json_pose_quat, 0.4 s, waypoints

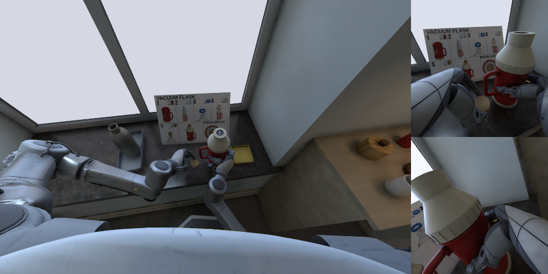R 515 -43 99, 81 39 -44, 43 -90 -1, 94, tips 9 -5 133, 26 106 136, 7 104 136, -10 103 132. L 436 78 121, 9 -52 -85, -98 -18 0, 24, tips 14 -21 134, 17 -73 135, 7 -48 68, -11 -46 61. Base. Head 3 54. Camera 126 5 770, 58 3 -81, 5 -100 0
{"right": {"position": [0.515, -0.043, 0.099], "rotation": [0.120, -0.827, -0.187, -0.516], "gripper": 0.094, "thumb": [0.009, -0.005, 0.133], "index": [0.026, 0.106, 0.136], "middle": [0.007, 0.104, 0.136], "ring": [-0.010, 0.103, 0.132]}, "left": {"position": [0.436, 0.078, 0.121], "rotation": [0.178, 0.739, -0.614, 0.212], "gripper": 0.024, "thumb": [0.014, -0.021, 0.134], "index": [0.017, -0.073, 0.135], "middle": [0.007, -0.048, 0.068], "ring": [-0.011, -0.046, 0.061]}, "base": [0.000, 0.000, 0.000], "head": [0.054, 0.943]}

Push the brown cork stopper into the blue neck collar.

{"right": {"rotation": [0.119, -0.827, -0.187, -0.516], "gripper": 0.079, "thumb": [-0.006, 0.035, 0.132], "index": [0.026, 0.094, 0.138], "middle": [0.006, 0.087, 0.135], "ring": [-0.010, 0.099, 0.133]}, "left": {"position": [0.441, 0.077, 0.194], "rotation": [0.178, 0.738, -0.615, 0.212], "gripper": 0.008, "thumb": [0.015, -0.037, 0.131], "index": [0.018, -0.059, 0.131], "ring": [-0.012, -0.046, 0.061]}}
